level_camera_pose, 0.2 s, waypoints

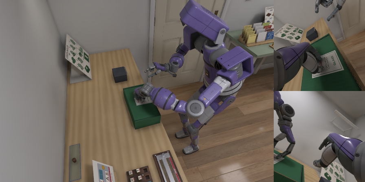R 64 825 995, -85 47 -25, -45 -88 -13, 28, tips 15 17 124, 15 76 125, 7 43 74, -10 40 66. L 11 918 824, 0 100 0, 45 0 -89, 21, tips 14 -28 124, 21 -65 125, 4 -64 125, -12 -64 122. Base. Camera 1820, -2 71 70, 100 2 0
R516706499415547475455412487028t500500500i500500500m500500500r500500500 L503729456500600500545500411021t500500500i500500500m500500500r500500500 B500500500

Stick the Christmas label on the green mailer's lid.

R516706499415547475455412487029 L514730458500600500545500411014t501492498i500506499m500502500r500503500
